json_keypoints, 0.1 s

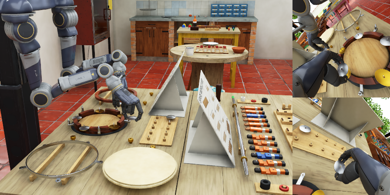R 499 -93 89, 1 0 -100, 97 -24 1, 41, tips 15 18 124, 24 74 126, 7 74 125, -10 42 56, -22 42 51. L 382 77 89, 1 -1 -100, -22 98 -1, 41, tips 15 -18 124, 24 -74 125, 6 -74 125, -10 -42 56, -22 -42 51. Base. Camera 829 -1405 654, -19 93 -33, 98 19 -1
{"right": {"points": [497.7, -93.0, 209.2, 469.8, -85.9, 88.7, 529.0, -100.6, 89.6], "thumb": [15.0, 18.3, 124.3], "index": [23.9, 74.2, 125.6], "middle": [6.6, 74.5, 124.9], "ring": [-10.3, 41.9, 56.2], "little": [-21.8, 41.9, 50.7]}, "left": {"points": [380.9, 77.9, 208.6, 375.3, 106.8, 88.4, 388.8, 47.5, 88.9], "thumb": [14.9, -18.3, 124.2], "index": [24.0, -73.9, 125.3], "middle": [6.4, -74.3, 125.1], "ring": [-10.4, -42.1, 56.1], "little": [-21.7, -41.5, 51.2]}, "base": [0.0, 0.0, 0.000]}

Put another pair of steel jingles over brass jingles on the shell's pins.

{"right": {"points": [455.2, -78.2, 205.5, 433.6, -69.9, 85.5, 476.7, -87.2, 85.6], "thumb": [15.9, 27.9, 123.1], "index": [23.2, 69.1, 124.9], "middle": [6.5, 69.9, 123.8], "ring": [-10.6, 42.1, 56.1], "little": [-21.2, 41.5, 50.9]}, "left": {"points": [331.3, 96.1, 205.7, 328.1, 118.6, 85.7, 334.6, 72.8, 85.8], "thumb": [16.0, -27.7, 122.5], "index": [23.3, -70.2, 124.6], "middle": [6.3, -70.6, 124.2], "ring": [-10.7, -42.4, 55.8], "little": [-21.1, -41.0, 51.6]}, "base": [-0.2, 0.0, 0.000]}
